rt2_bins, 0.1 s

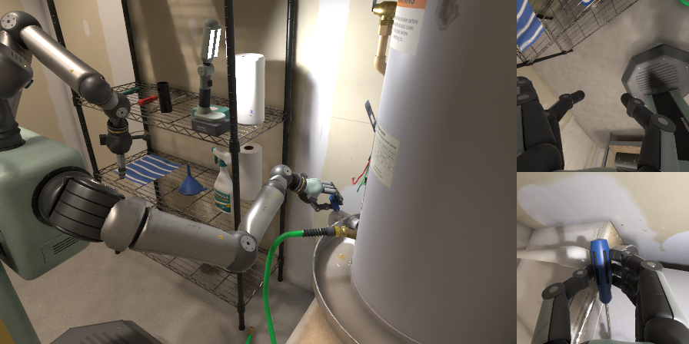R 785 -485 685, 57 -62 -54, 32 -43 84, 18, tips 0 -19 144, 23 16 146, 0 17 146, -23 17 146. L 368 107 840, 5 30 -95, -53 -80 -28, 55, tips 0 37 145, 23 -101 131, 0 -35 146, -23 -101 131. Camera -194 -815 1355, 73 49 -48, 55 -83 0

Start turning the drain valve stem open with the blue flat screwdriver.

0 127 128 128 128 128 128 248 128 128 128 128 128 128 128 128 128 128 128 128 128 128 128 128 128 128 144 128 128 128 128 128 128 128 128 128 128 128 128
